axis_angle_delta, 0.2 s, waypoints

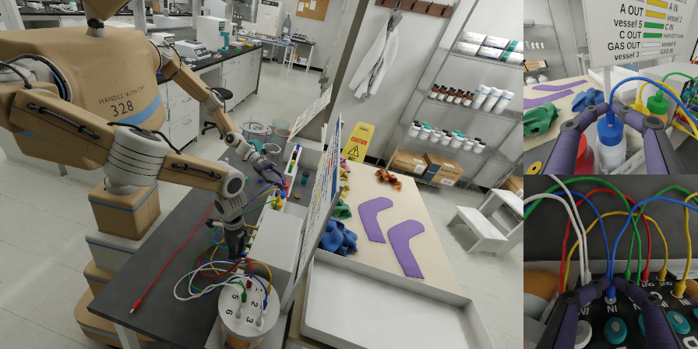R 508 -180 98, 18 11 -98, 11 99 13, 2, tips 0 -9 146, 0 10 147. L 597 138 170, 80 -58 -16, -59 -81 0, 2, tips 0 9 146, 0 -9 147. Base. Camera 563 -672 752, -5 82 -57, 97 17 16

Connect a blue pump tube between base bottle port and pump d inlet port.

right position: 0.8 -0.1 0.1; rotation: -0.03 -0.94 -0.33 0.4; gripper: 0.0; thumb: 0.0 0.6 -0.2; index: 0.0 -0.8 -0.3
left position: 0.0 0.0 -0.9; rotation: 0.38 0.93 0.03 0.3; gripper: 0.0; thumb: 0.0 -0.6 -0.3; index: 0.0 0.9 -0.4
